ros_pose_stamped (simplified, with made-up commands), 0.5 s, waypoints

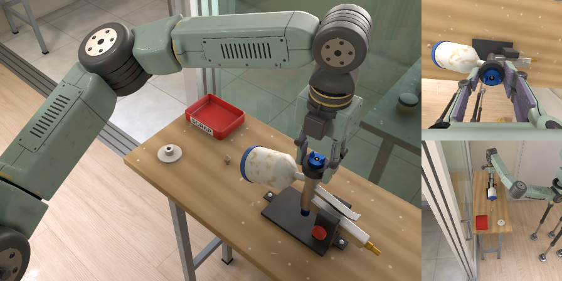R 683 -306 182, 0 0 -100, -3 -100 0, 44. Base. Camera 219 -448 714, 54 44 -72, 59 -80 -5
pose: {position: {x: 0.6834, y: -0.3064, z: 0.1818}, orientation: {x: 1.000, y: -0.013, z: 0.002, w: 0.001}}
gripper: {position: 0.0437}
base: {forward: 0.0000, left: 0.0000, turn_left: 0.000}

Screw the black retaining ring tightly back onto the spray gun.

pose: {position: {x: 0.6836, y: -0.3064, z: 0.1815}, orientation: {x: 0.810, y: -0.587, z: 0.000, w: -0.001}}
gripper: {position: 0.0348}
base: {forward: -0.0003, left: 0.0003, turn_left: 0.000}
